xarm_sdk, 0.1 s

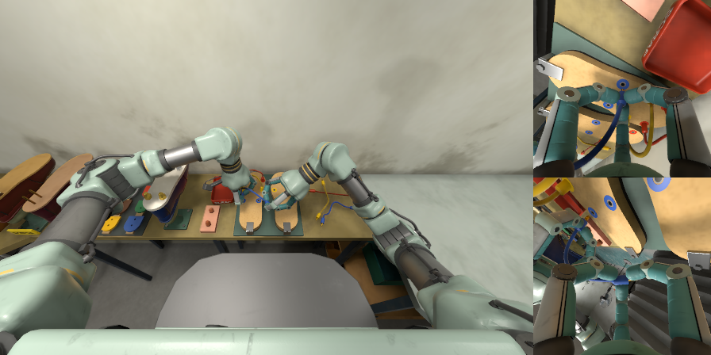R 406 -1 102, -23 72 -65, -87 -45 -19, 14, tips 0 -15 131, 13 7 132, -13 7 131. L 471 86 59, 0 -10 -99, 51 86 -9, 8, tips 0 11 132, 11 -6 131, -10 -5 131. Base. Head 0 49. Camera 104 0 581, 66 0 -75, 0 -100 0
right.set_servo_cartesian([406.1, -0.8, 102.0, -163.4, 47.2, -50.3])
right.set_gripper_position(83)
right.move_thumb(0.0, -15.1, 131.2)
right.move_index(12.7, 7.2, 131.6)
right.move_middle(-13.3, 7.1, 131.4)
left.set_servo_cartesian([471.2, 86.2, 59.3, -174.8, 2.9, 149.6])
left.set_gripper_position(45)
left.move_thumb(0.0, 11.4, 131.9)
left.move_index(10.9, -5.7, 131.0)
left.move_middle(-10.3, -5.1, 131.3)
base.move(0.0, 0.0, 0.0)
head.move(0.0, 48.7)

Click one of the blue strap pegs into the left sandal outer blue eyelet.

right.set_servo_cartesian([406.3, -0.8, 102.0, -163.4, 47.2, -50.3])
right.set_gripper_position(1)
right.move_thumb(0.0, -12.8, 129.7)
right.move_index(6.9, 6.8, 128.6)
right.move_middle(-6.2, 3.6, 126.9)
left.set_servo_cartesian([470.7, 86.2, 47.2, -175.0, 2.0, 149.5])
left.set_gripper_position(0)
left.move_thumb(0.0, -3.5, 119.6)
left.move_index(-8.0, 4.3, 115.0)
left.move_middle(9.2, 5.6, 113.9)
base.move(-0.1, -0.1, 0.0)
